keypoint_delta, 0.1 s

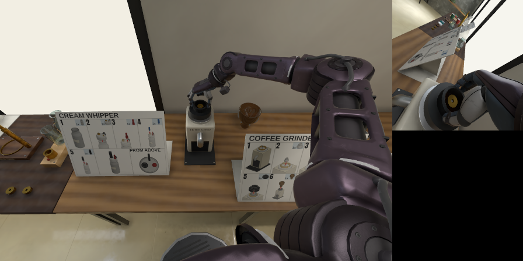R 17 432 480, 1 100 0, -97 1 26, 50, tips 14 8 105, 21 71 105, 4 71 105, -8 34 48, -18 34 43. Base. Head -22 51. Camera 702, 0 78 63, 100 0 0

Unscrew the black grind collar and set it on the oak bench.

R500500500485500527512499472t501535491i498482498m500483496r500500501l500500500 B500500500
